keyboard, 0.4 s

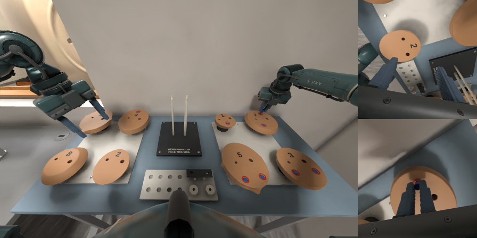R 442 363 512, 9 97 24, 94 0 -34, 10. L -263 251 272, 26 97 0, 49 -13 86, 70. Base. Head 0 40. Camera 458, 0 64 76, 100 0 0

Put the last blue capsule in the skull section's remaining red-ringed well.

R> a1 f12 s1 x10
